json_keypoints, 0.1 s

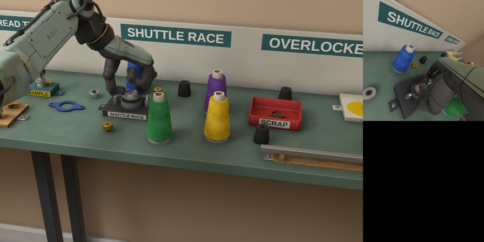R 625 65 48, 0 0 -100, 82 -57 0, 14, tips 22 33 129, 24 77 131, 8 54 76, -13 52 67. Camera -157 -558 546, 74 45 -50, 53 -85 1
{"arm": {"points": [624.6, 64.8, 168.2, 611.1, 74.5, 48.2, 638.9, 55.4, 48.3], "thumb": [22.4, 32.8, 129.2], "index": [23.7, 77.4, 131.5], "middle": [8.2, 53.9, 76.0], "ring": [-13.4, 52.0, 67.3]}}

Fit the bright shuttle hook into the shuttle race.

{"arm": {"points": [624.6, 64.8, 161.1, 616.8, 70.6, 41.1, 633.3, 59.3, 41.2], "thumb": [23.0, 40.5, 125.9], "index": [25.4, 66.7, 126.8], "middle": [8.2, 53.9, 75.9], "ring": [-13.4, 52.1, 67.3]}}
